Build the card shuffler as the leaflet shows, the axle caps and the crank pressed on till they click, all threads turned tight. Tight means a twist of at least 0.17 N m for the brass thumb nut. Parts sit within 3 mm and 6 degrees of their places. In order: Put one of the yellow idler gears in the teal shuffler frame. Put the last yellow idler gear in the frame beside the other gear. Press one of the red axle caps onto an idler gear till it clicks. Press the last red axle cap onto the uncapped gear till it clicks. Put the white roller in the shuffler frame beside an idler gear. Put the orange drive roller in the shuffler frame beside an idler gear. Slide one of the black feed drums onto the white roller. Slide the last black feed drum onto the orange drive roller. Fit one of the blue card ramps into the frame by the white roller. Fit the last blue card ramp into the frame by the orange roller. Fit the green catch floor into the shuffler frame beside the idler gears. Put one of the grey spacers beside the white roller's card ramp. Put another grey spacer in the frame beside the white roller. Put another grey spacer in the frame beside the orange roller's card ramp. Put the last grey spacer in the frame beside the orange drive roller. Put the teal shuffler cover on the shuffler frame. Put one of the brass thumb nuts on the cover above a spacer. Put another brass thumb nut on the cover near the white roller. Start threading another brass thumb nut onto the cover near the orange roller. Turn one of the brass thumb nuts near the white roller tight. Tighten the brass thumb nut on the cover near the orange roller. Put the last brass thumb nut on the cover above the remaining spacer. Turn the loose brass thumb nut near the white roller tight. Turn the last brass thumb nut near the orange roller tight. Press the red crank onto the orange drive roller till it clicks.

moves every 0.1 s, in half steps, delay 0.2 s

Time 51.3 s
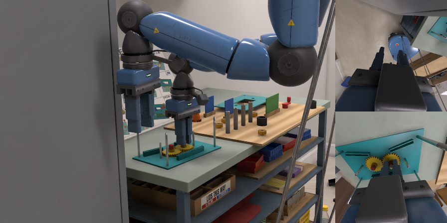C513 R504604581500600500570500571025e582529573 L478570502500600500553500585039e552532478

R500486500
R498462501
R500438507
R503420518
R503426539500502500500
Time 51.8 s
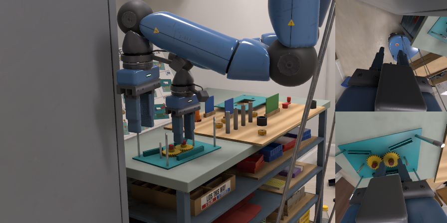C513 R504599581500600500570500571036e583529573 L478570502500600500553500585039e551532478

R504448568
R505470587500504497500
R506484594500506497500
R505488597500504500500
R505488597500504500500
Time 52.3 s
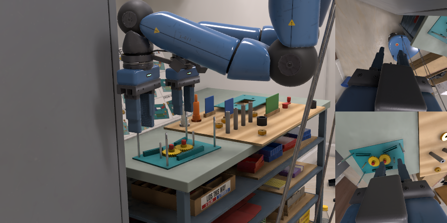C513 R505584598500600500572500570036e582528578 L478570502500600500553500585039e552532478

R505490597502504499500
R506490599503504500500
R507494596501506502500
R506502591
R506512577502504499500
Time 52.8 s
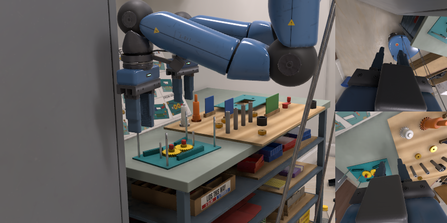C513 R507581625500600500575500566036e576525588 L478570502500600500553500585039e552532478

R504522554
R501522529
R500510510
hold
hold
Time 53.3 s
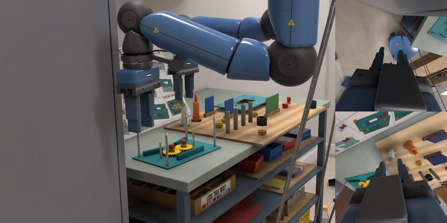C513 R507585640500600500576500565036e573522594 L478570502500600500553500585039e552532478

hold
R502524499
R500546497
R499550498
R500542500
